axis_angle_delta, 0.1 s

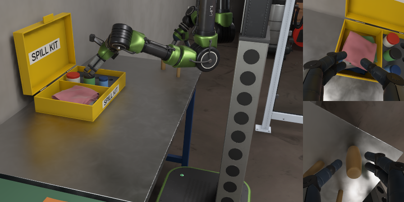R 265 -388 69, -1 0 -100, -84 -54 1, 44, tips 0 -31 146, 12 30 147, -12 30 146. L 485 326 201, 64 0 -77, 11 -99 10, 26, tips 0 22 145, 12 -21 147, -12 -21 146. Base. Camera -96 1570 713, 23 -87 -43, -96 -27 4

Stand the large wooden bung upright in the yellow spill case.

right position: 0.0 0.0 0.1; gripper: 3.3; thumb: 0.0 0.5 0.0; index: 0.0 -0.6 0.0; middle: 0.0 -0.5 0.0
left position: 0.0 0.0 0.0; gripper: 2.7; thumb: 0.0 0.1 0.0; index: 0.0 0.0 0.0; middle: 0.0 0.0 0.0
base: 0.0 0.0 0.0
